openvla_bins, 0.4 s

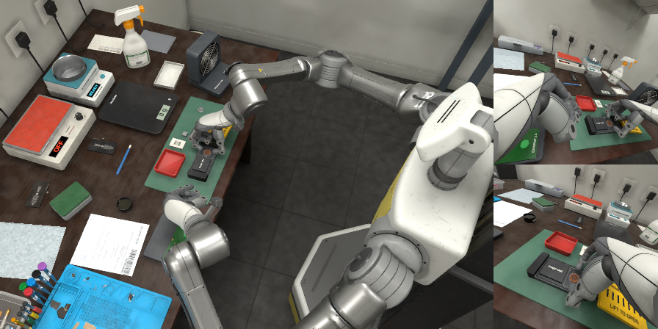R -119 -40 1303, -11 77 62, -96 -25 15, 17, tips 16 27 122, 18 73 123, 7 47 80, -11 44 71. L -147 63 1130, 18 -37 91, 97 20 -11, 0, tips 23 -48 87, 19 -52 135, 6 -47 80, -11 -44 71. Camera 1109, 1 -53 -85

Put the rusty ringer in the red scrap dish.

128 129 129 128 128 128 37 128 128 128 128 129 129 128 128 128 129 128 128 128 128 128 128 128 128 0 128 128 128 128 128 128 128 128 128 128 128 128
